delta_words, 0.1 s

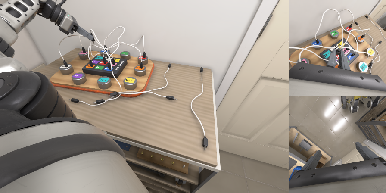R 479 132 -169, 0 100 0, -66 0 75, 110. L -254 223 638, 63 71 32, 45 0 -89, 12. Base. Head 49 44. Camera 424, 0 69 73, 100 0 0

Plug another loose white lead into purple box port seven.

R right 0 L left 1 down 25 tipaway 0 close 12 B500500500 E500500
